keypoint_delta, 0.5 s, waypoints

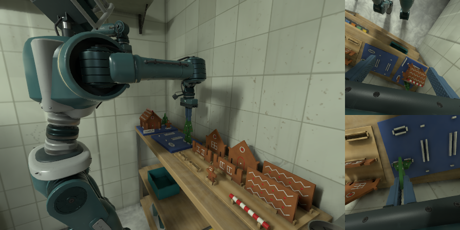R 93 218 883, 0 100 1, -51 -1 86, 7. L -267 -62 896, 0 100 0, -68 0 74, 110. Base. Camera 385, 0 22 98, 100 0 0

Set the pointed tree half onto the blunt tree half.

R500536500497500506503500495 L500500500 B500500500
